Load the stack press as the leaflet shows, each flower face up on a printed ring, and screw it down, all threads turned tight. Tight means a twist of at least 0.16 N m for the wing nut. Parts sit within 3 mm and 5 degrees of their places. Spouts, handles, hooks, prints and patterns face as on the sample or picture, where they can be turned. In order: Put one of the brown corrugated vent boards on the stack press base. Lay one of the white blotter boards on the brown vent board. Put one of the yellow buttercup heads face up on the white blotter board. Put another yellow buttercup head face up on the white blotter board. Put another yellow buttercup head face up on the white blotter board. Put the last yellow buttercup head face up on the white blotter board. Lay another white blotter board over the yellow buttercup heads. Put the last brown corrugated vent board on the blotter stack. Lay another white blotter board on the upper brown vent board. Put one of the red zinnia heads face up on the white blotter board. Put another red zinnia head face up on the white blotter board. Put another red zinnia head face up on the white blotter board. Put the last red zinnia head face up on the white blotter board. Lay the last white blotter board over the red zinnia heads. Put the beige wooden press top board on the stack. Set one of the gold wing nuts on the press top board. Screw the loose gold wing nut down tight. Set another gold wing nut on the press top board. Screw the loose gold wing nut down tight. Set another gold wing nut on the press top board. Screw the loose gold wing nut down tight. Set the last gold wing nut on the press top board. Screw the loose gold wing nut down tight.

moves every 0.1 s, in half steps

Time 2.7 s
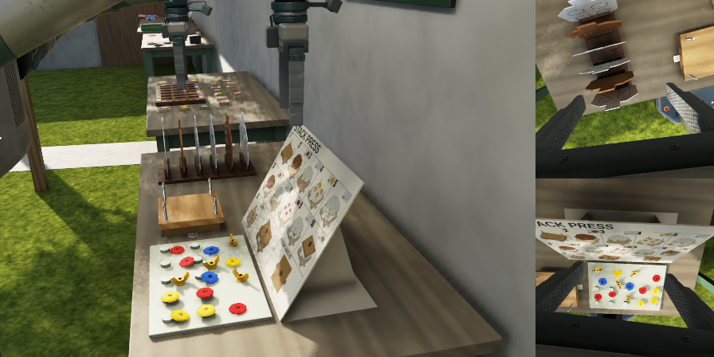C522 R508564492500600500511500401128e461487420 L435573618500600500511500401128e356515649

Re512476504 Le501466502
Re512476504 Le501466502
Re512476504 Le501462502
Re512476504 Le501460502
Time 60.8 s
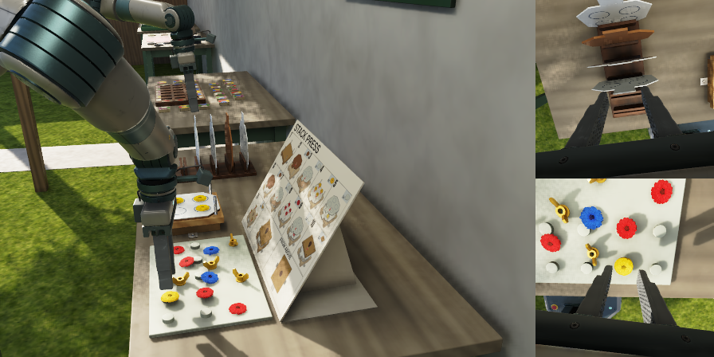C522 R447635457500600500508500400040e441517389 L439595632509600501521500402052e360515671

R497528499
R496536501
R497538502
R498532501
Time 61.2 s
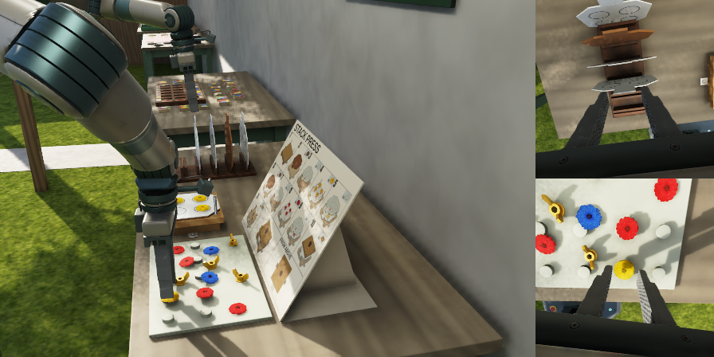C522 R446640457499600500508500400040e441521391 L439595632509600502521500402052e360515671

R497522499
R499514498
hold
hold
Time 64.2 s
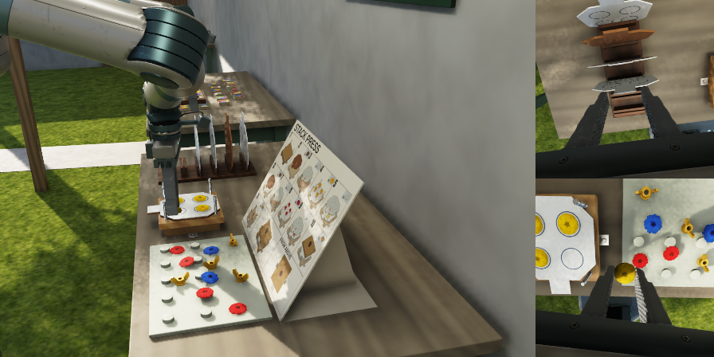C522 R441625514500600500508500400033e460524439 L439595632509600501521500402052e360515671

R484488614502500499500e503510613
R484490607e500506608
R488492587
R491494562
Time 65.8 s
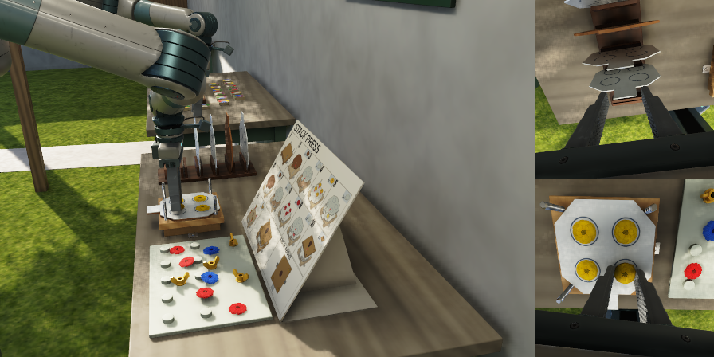C522 R438635539500600500508500400033e457533464 L441600632483599497521500402052e372519667

R499518498 L502524496494500531500
L501528497496500522500
R498502497500500500510 L499530498
R496500498500500500507e501496504 L499526498
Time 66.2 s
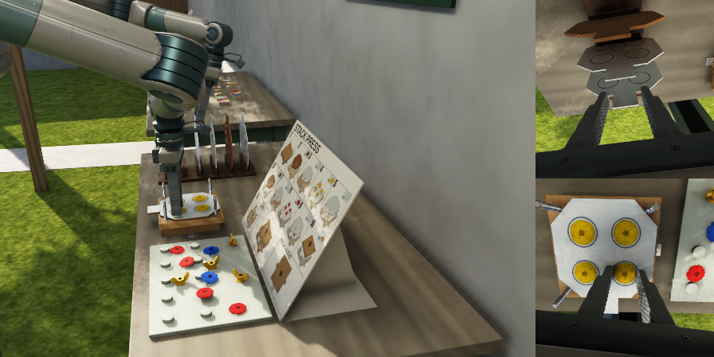C522 R438637539500600500508500400043e456535464 L441605632471595494521500402052e381522662

R497496499 L499518498
R499486498 L498510497
R499472496 L498504497500500500493
R502448492
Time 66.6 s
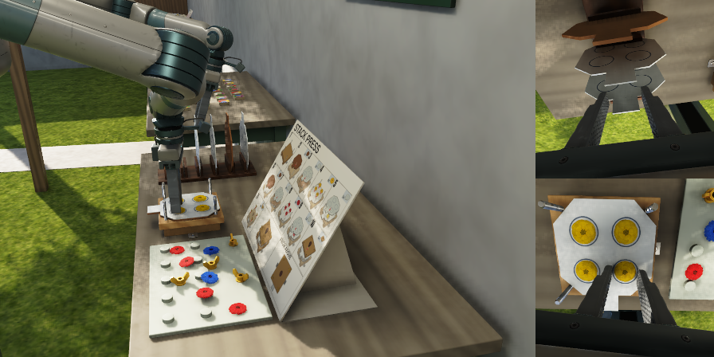C522 R438634539500600500508500400040e457534464 L441607632471595494521500402045e381524661

R502428484
R508420466e522444464 L499496498500500500493
R513424443500498500500e523438444
R518434423500496500500 L498488497502500499493
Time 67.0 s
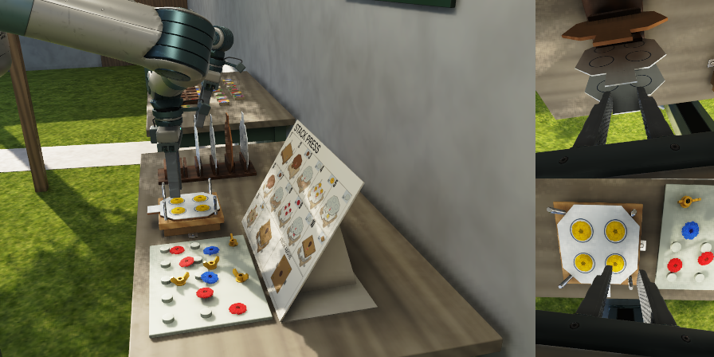C522 R439623535500600500508500400040e460525458 L441607632471595493521500402039e381524661

R522444411500494500500 L500480493
R524452402500492500500 L501464480e512482499
R525456401500492500500 L504450463501500497500
R525456401498490501500 L503448443502500492500
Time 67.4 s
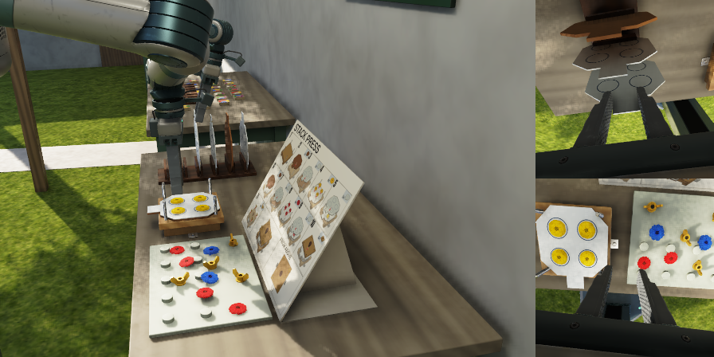C522 R444613517500600501513501401040e462517441 L442601629472596494521500402039e382521661

R524456402498490501500 L502454427503500483500
R523456405498490501500e488454407 L494474420506500472500
R522460411500492500500e484454412 L489490418507500464500
R517468428500492500500 L481504421508500461500
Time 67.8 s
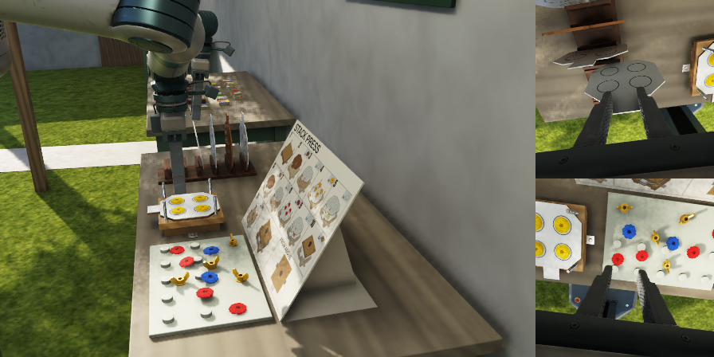C522 R448607503500600500518500402040e460509424 L442597617485599498521501402039e379519663

R512476449 L479510425507500460500
R506486472 L480514427507500460500
L483518432507500460500
L484522433508500458500
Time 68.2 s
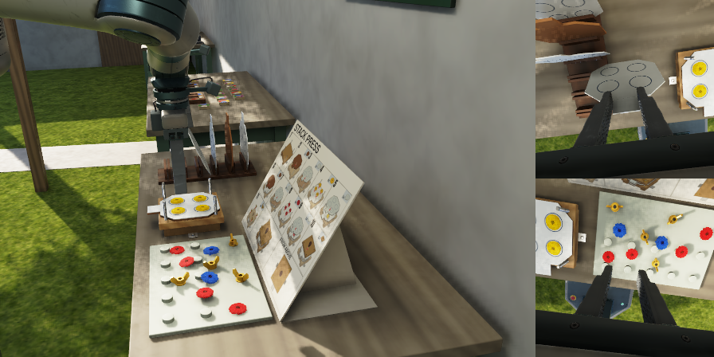C522 R449604496500600500521501402040e458505417 L438600603513599504521501402039e374523664

L487524437508500458500
L491524439507502457500
L494522441507502457500
L497524445507502457500
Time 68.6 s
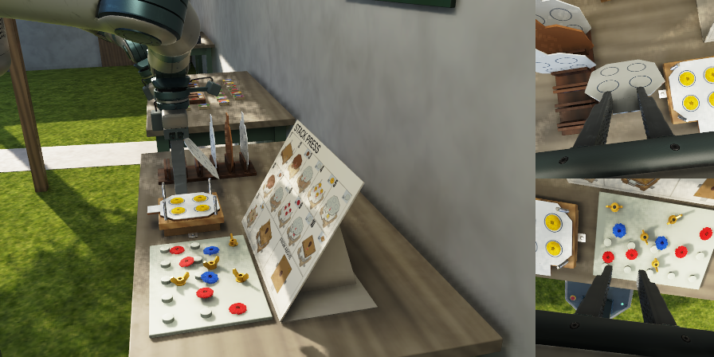C522 R450604496500600500521500402040e458505417 L437605593538592508520500402039e372532662

L499524448509500456500e497570471
L497526452509500456500
L493524454511500455500
L484520455509500456500
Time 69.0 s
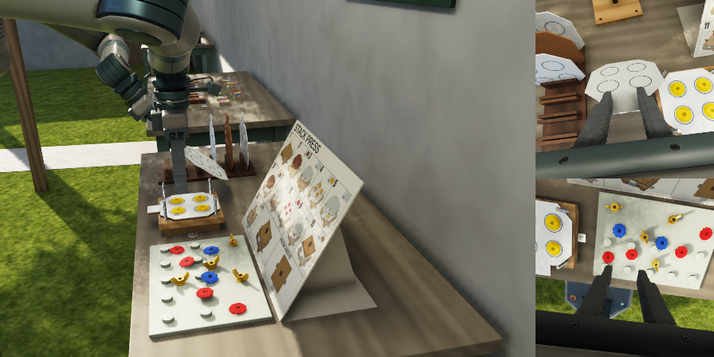C522 R450604496500600500521500402040e458505417 L436610585560579513521500402039e370545657

L476516456509500456500
L468514459509500456500e466580460
L462512461511500455500e462576458
L456508462511500455500e459574457
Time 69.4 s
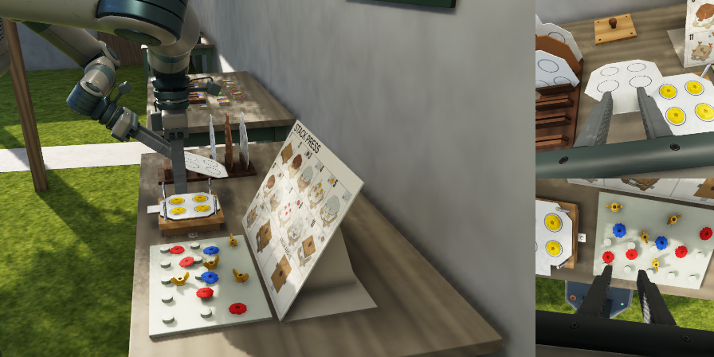C522 R450604496500600500521500402040e458506417 L432613579576562516521500402039e365559650

L450506461511500455500e456570455
L447504463509500456500e456566455
L448502465508500458500e459558457
L458502473507500467500
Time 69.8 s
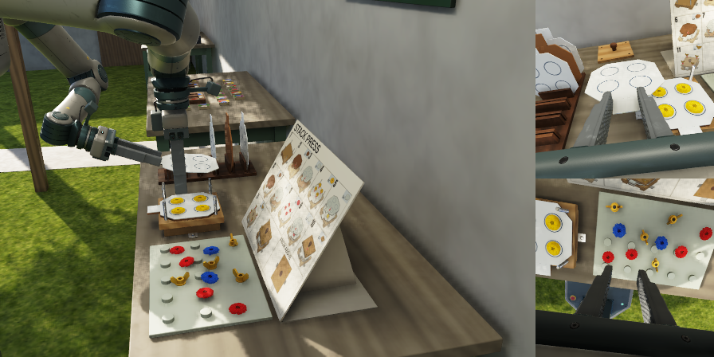C522 R450604496500600500521500402040e458505417 L423614573590540519521500402039e357571642

L469500479506500477500
L482500488503500486500
hold
hold
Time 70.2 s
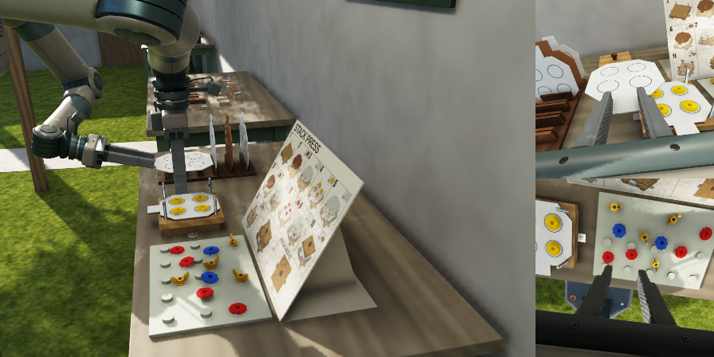C522 R450604496500600500521500402040e458505417 L419614570594529520521500402039e353575639

hold
hold
hold
L498498501
L497498502
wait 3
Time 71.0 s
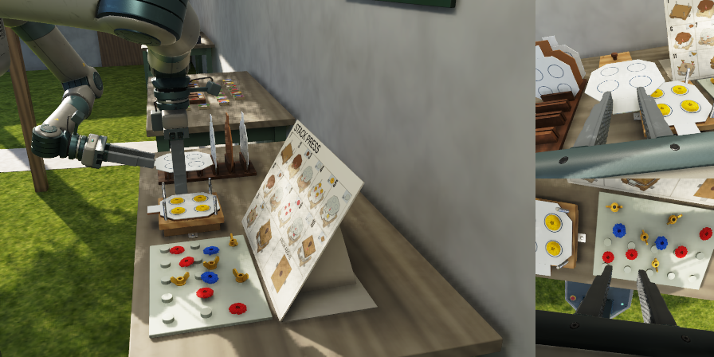C522 R450604496500600500521500402040e458505417 L419614570594529520521500402039e353575639

L502498482
L506498462e500526471
L514498428e501548440
L520498400501502497500e496564414
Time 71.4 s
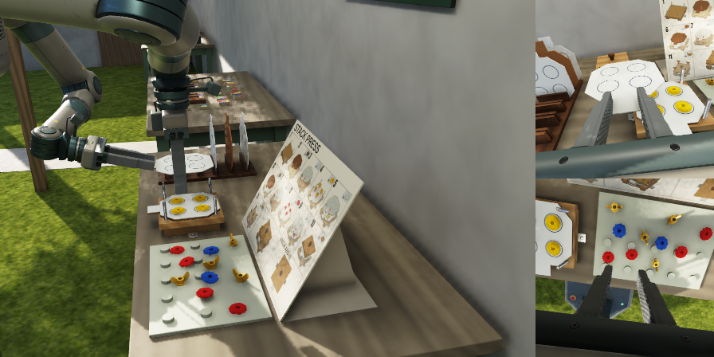C522 R450604496500600500521500402040e458506417 L420614565594529520521500402039e353579634

L521502387e494568401
L519514396501502497500
L514534423
L509554456
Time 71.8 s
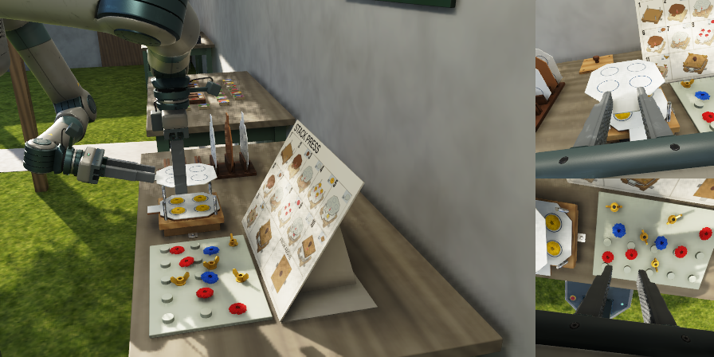C522 R450604496500600500521500402040e458505417 L424617547594528520520500402039e353590618

L502572482e498514472
L498580494e498508482
L497572499e498506487
L497560499e497506488
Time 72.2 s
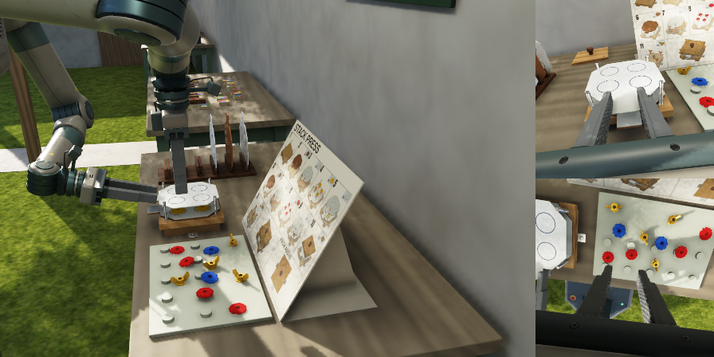C522 R450604496500600500521500402040e458505417 L425630545594527519520500402039e352592613

L497538499e499504491
L497522499
hold
L498506501500500500513
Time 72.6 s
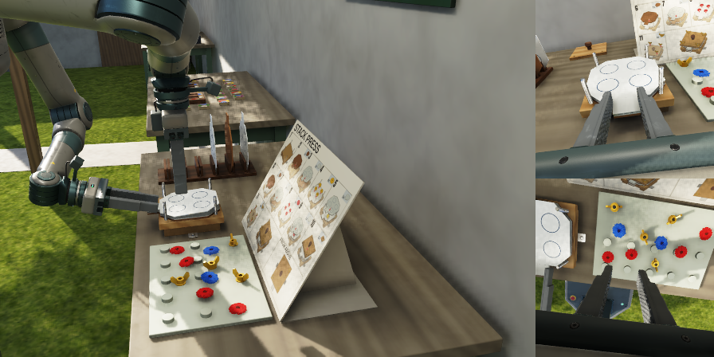C522 R450604496500600500521500402040e458505417 L425634545594527519520500402039e351592612

hold
hold
hold
R497498499 L497494499
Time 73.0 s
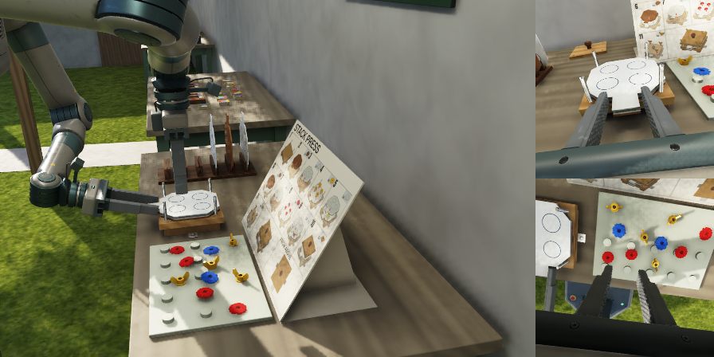C522 R450604496500600500521500402040e458506417 L425635545594527519520500402052e351593612

L489486498
L480474499499500503500
L474454508499500506500
L475438524497500509500e496482541
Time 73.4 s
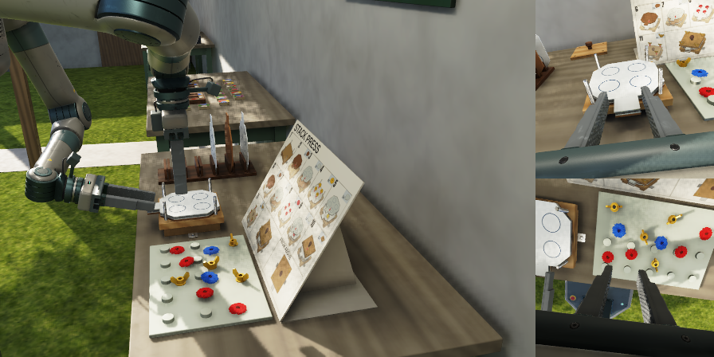C522 R450604496500600500521500402040e458506417 L423633544594528519520500402052e350592613

L493434550495500518500e507466565
L514436575495500525500e519448586
L535444592494500531500e528432599
L545448600493500533500e534420602
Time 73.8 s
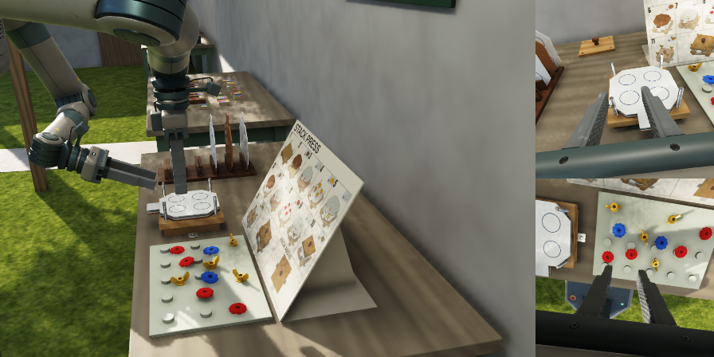C522 R450604496500600500521500402040e458506417 L422622554590540518520500402052e352584627

L549452602493500536500e536412601
L548454600493500536500e537406598
L547456599493500536500e535398592
L546456597493498536500e534392588
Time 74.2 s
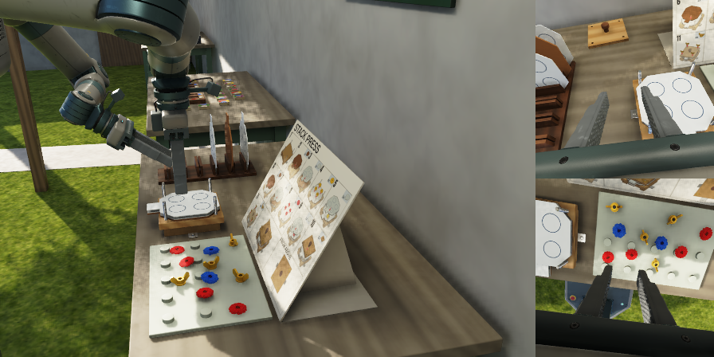C522 R450604496500600500521500402040e458506417 L432613573578561516520500402052e358568644

L546456597493498536500e530386581
L546458597493500536500e524382575
L545458600491500537500
L545458600491500537500
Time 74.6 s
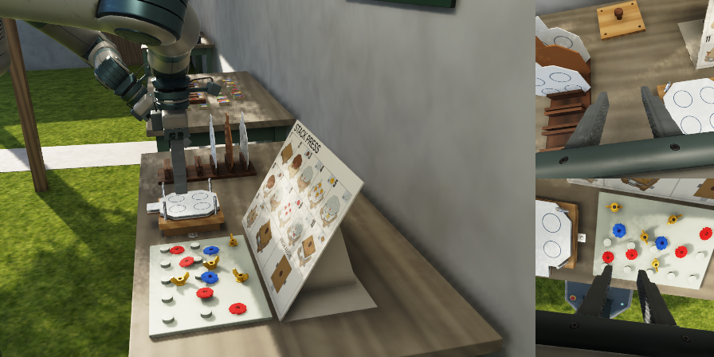C522 R450604496500600500521500402040e458505417 L441606591563577513520501402052e362548658

L544458598491498537500
L544460598492498539500
L544464598492500539500
L546468597491500537500
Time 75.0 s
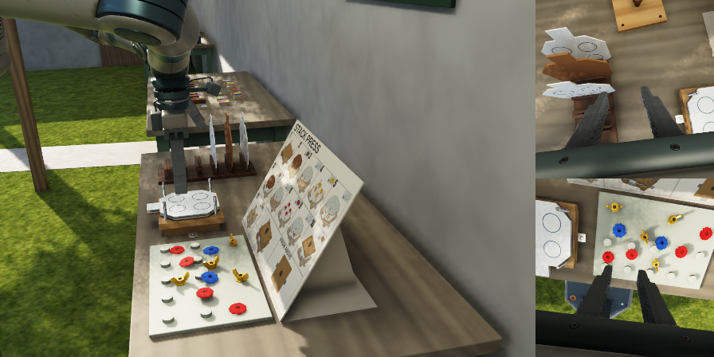C522 R450604496500600500521500402040e458505417 L449600609544589510520501402052e364532665

L547472599491500537500
L548476598491500537500
L547482596493500536500
L546488590493500533500
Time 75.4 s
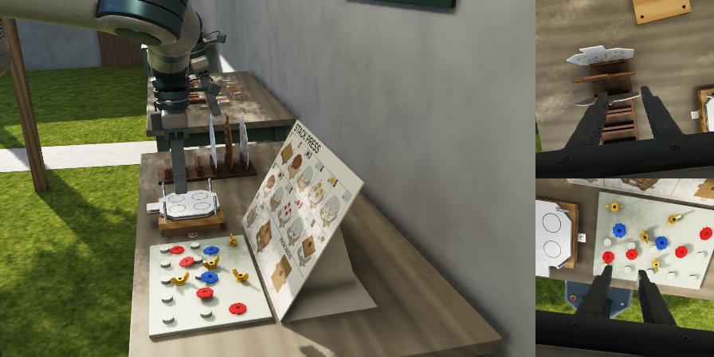C522 R450604496500600500521500402040e458505417 L457596624525597505520500402052e369524666

L536492572494498528500
L526492550496498519500
L513494527
hold
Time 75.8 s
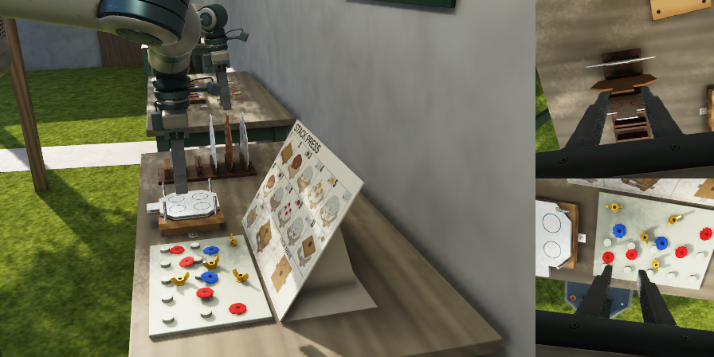C522 R450604496500600500521500402040e458505417 L464595636509600501521499402052e377523663

hold
hold
hold
hold
hold
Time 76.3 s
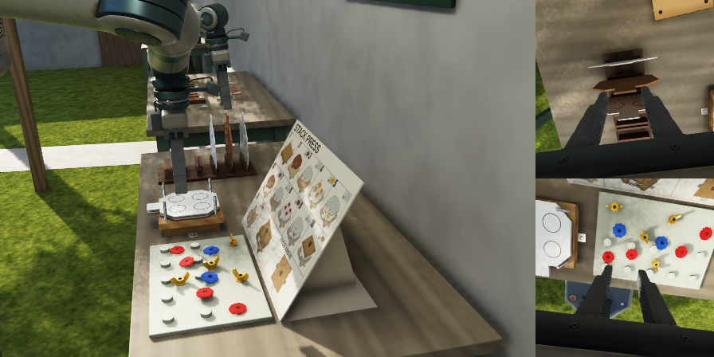C522 R450604496500600500521500402040e458505417 L464595637509600502521500402052e377523663

L498498497
hold
L498498497
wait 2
L499500498499500506500
L501504497498500511500
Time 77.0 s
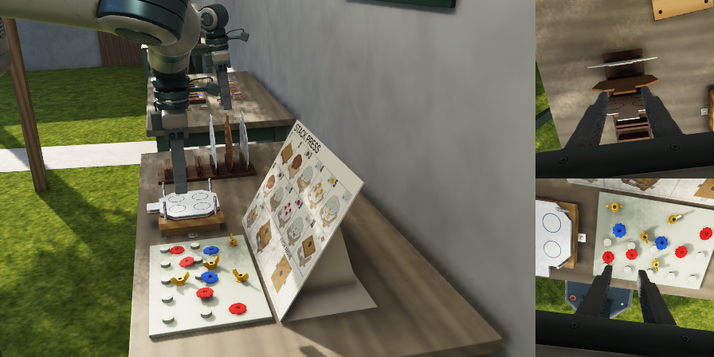C522 R450604496500600500521500402040e458505417 L464595637508600502521500402052e377523663

L503512498497500521500e550500474
L504518499496500529500
L504522499493500536500
L506522498491500537500
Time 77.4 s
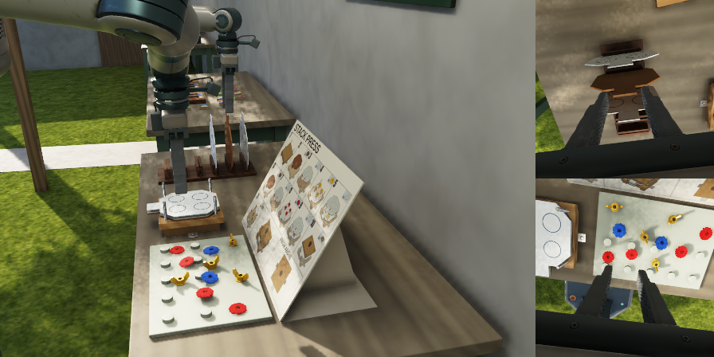C522 R450604496500600500521500402040e458505417 L465598637493600499521500402052e387523658

L503524498493500536500
L503526498494500531500
L501528497497500521500
L499530498498500511500
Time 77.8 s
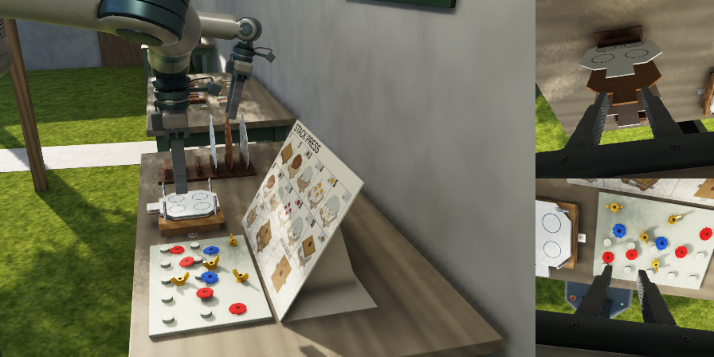C522 R450604496500600500521500402040e458505417 L466603637473596494521500402052e399525648

L497526499
L497518499
L497510499
hold
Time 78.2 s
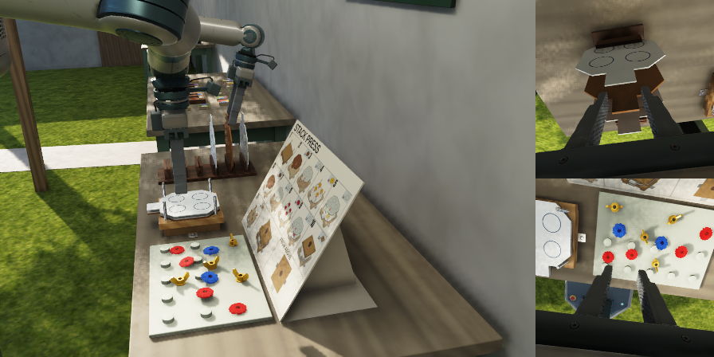C522 R450604496500600500521500402040e458505417 L466607637472596493521500402052e401527646

hold
hold
L499496498500500500493
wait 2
L496498498
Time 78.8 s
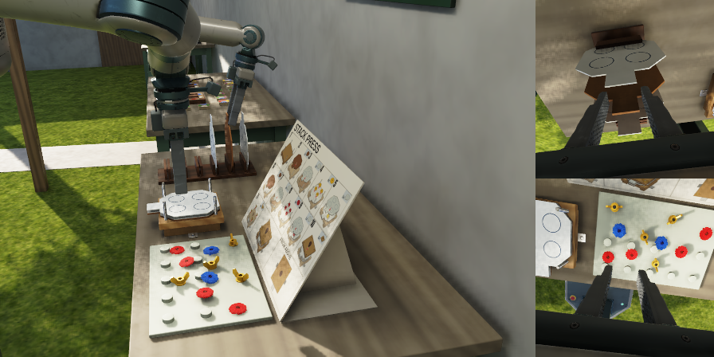C522 R450604496500600500521500402040e458505417 L466607637472596494521500402052e401527646

hold
hold
L499496498500500500493
hold
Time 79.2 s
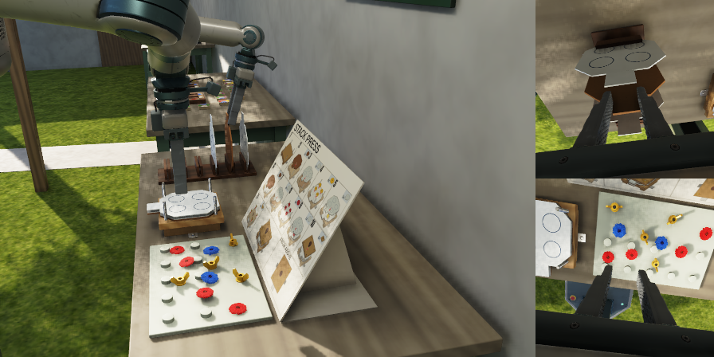C522 R450604496500600500521500402040e458505417 L466607637472596494521500402039e401527646

L499496498500500500493
hold
L498494497
L498486497
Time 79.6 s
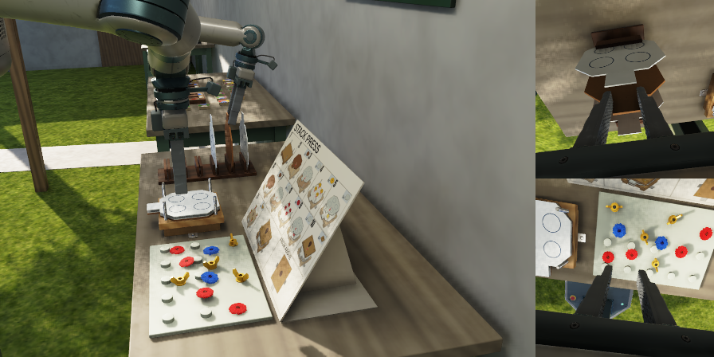C522 R450604496500600500521500402040e458505417 L466607637472596493521500402039e401527646

L498472487502500499500
L503456472
L504448449501500494500
L505450425503500486500e495484511
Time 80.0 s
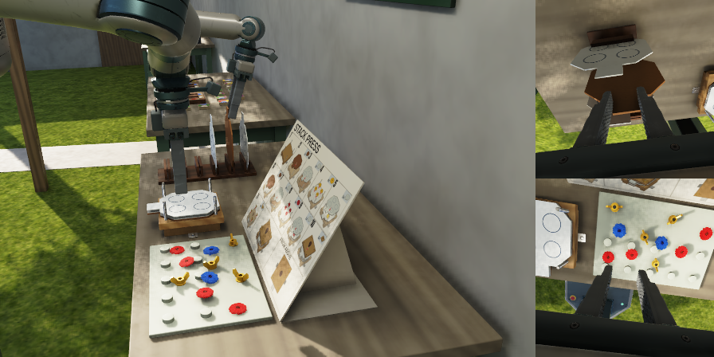C522 R450604496500600500521500402040e458505417 L467600632473596495521500402039e401525647

L503466407504500478500
L497484398505500468500
L489500401506500462500
L484512405507500460500
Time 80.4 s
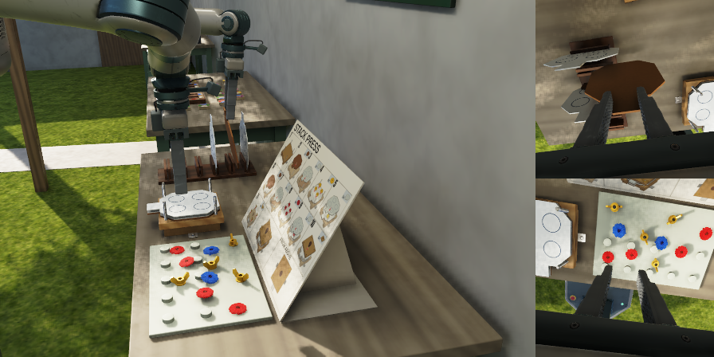C522 R450604496500600500521500402040e458505417 L467598617489599499521501402039e395525651

L482518411508500458500
L477522415508500458500
L472522418508502458500
L469524417507502460500
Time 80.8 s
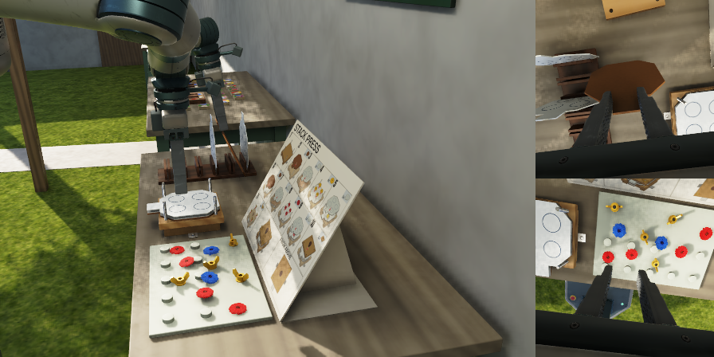C522 R450604496500600500521500402040e458505417 L464601603515599504521501402039e388531654

L464524418507502460500
L460526418507500457500e477550491
L457524421509500456500
L454524420509500456500
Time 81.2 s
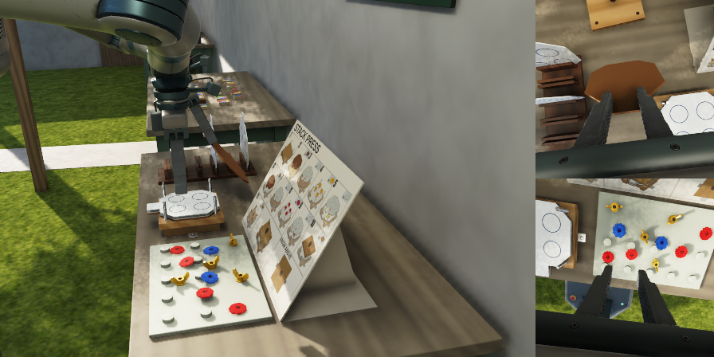C522 R450604496500600500521500402040e458506417 L456607587542590510521501402039e384540653

L453522418508502458500
L451522420507502457500
L450520421509500456500
L447520420509500456500
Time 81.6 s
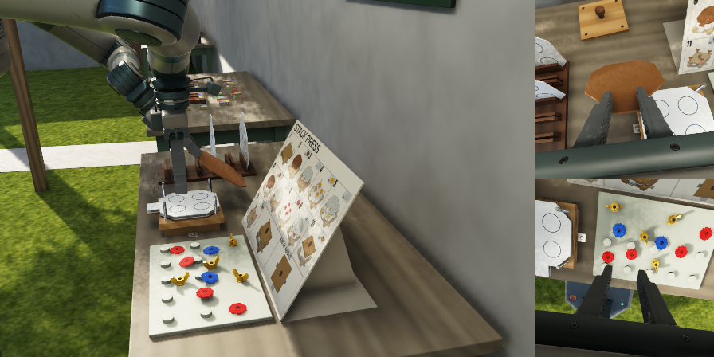C522 R450604496500600500521500402040e458505417 L448611573564576513520500402039e379554646

L447520420509500456500e475596430
L445520421509500456500e473592427
L441522422509500456500e468588423
L438524421509500456500e463586419
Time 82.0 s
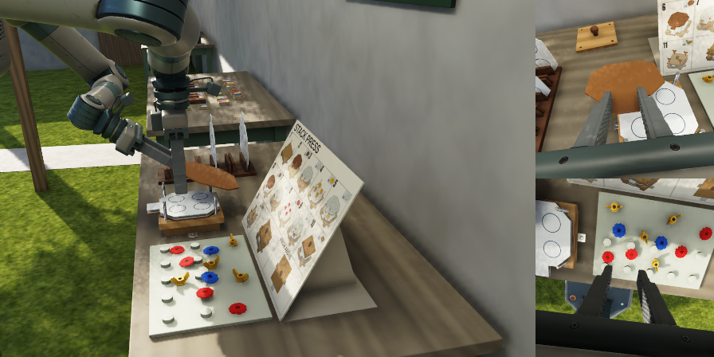C522 R450604496500600500521500402040e458506417 L438615560581556517521500402039e374571634

L433524422510500457500e453582416
L432524423510500457500e427586416
L438520433509500463500e408578427
L450516450506500472500e416560446
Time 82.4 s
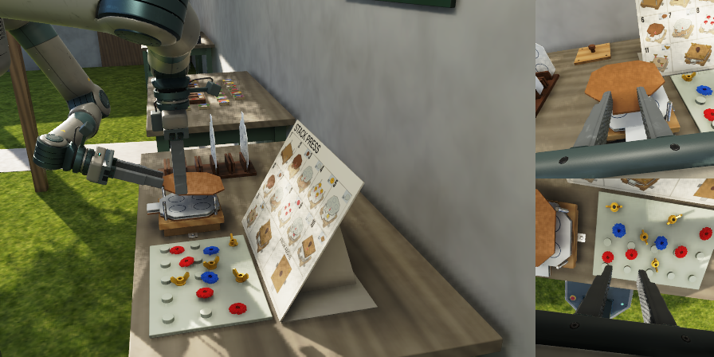C522 R450604496500600500521500402040e458506417 L427620547592535520521500402039e363586619

L467508469502502482500
hold
hold
hold
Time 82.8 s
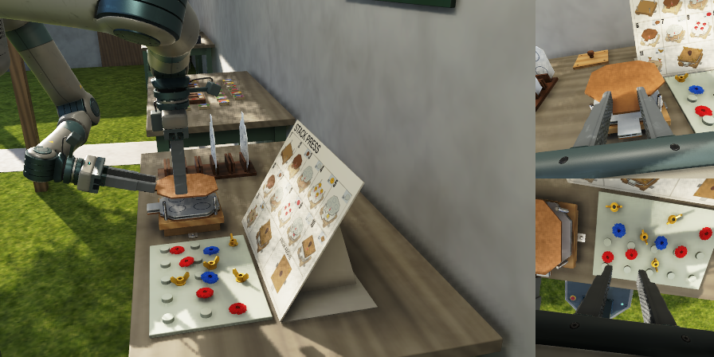C522 R450604496500600500521500402040e458506417 L424621544594529519520500402039e356590615

hold
hold
hold
hold
L497500502
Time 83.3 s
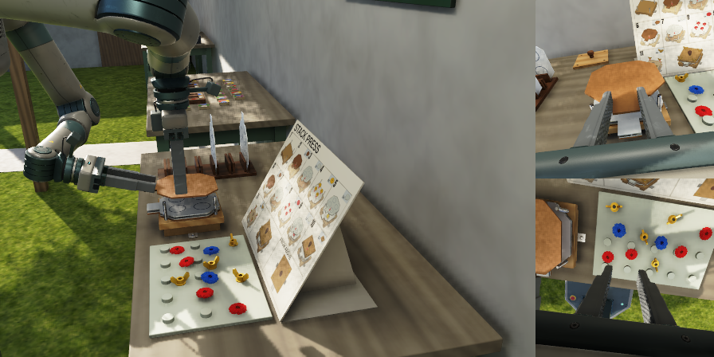C522 R450604496500600500521500402040e458506417 L424621544594530519520500402039e356590615

hold
L497498502502500499500
hold
L498498501
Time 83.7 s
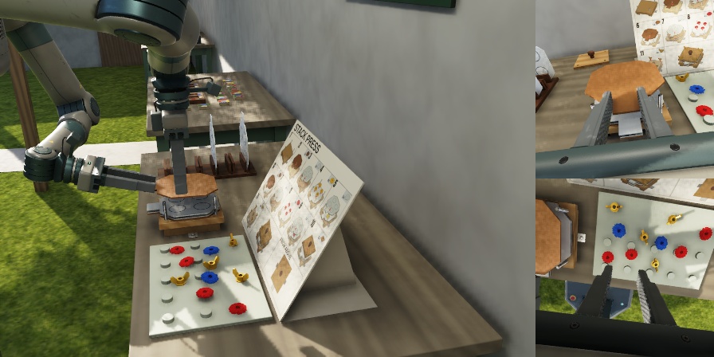C522 R450604496500600500521500402040e458506417 L424621545594529519520500402039e356590615

hold
hold
L500506500
L500516500501500497500
L498534501
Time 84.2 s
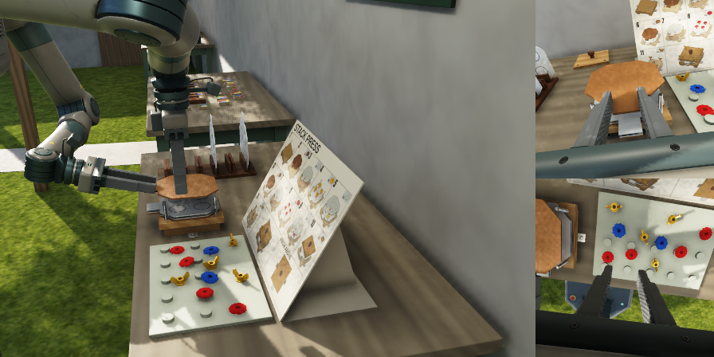C522 R450604496500600500521500402040e458506417 L425621545594529519520500402039e356590615

L498548501499500496500
L498552501
L499546498e501504490
L497532499
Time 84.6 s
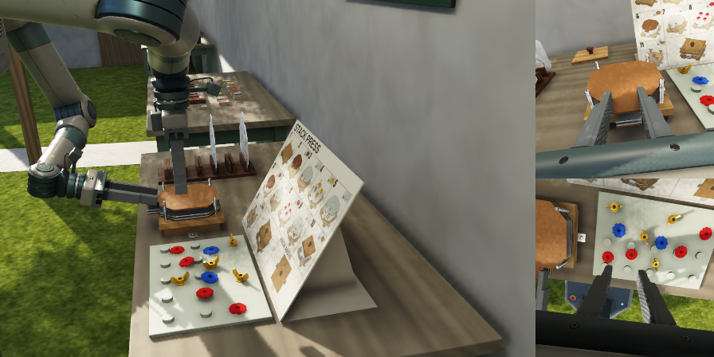C522 R450604496500600500521500402040e458506417 L425630545594527519520500402039e354591613

L497518499
L497508499
L497502499500500500513
hold
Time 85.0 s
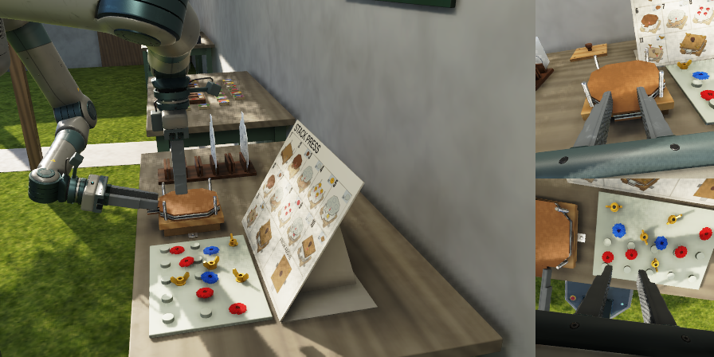C522 R450604496500600500521500402040e458506417 L425633545594527519520500402050e354592613

hold
hold
L497496499
L490488499
L480474499501500502500
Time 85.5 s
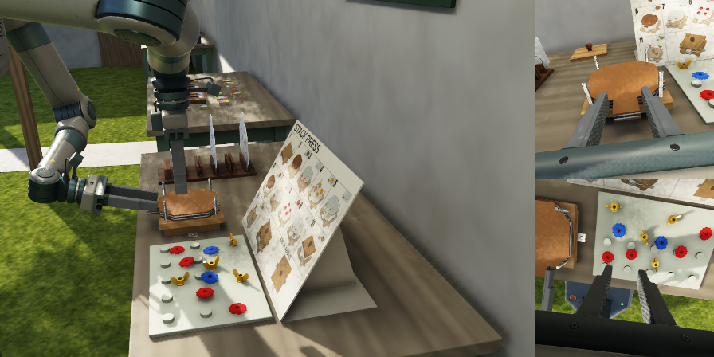C522 R450604496500600500521500402040e458506417 L424632545594527519520500402052e354592613

L472456509499500506500
L474442522498500511500e497482538
L490440550496500519500e506466566
L511448574494500528500e516448585
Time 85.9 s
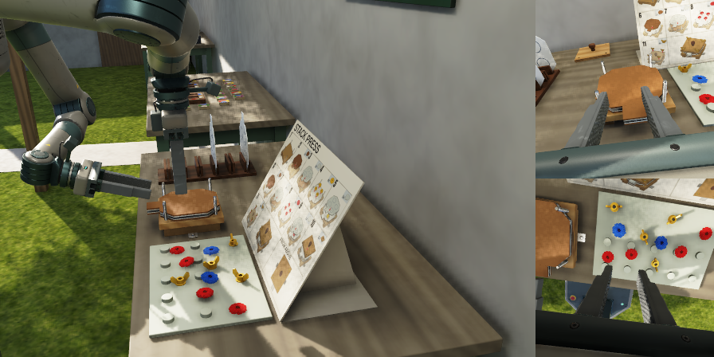C522 R449604496500600500521500402040e458506417 L420624548592533519520500402052e353589619

L528456597493500533500e522430601
L538460604493500536500e526416608
L542464606491500537500e529404608
L543464608492498539500e529396605
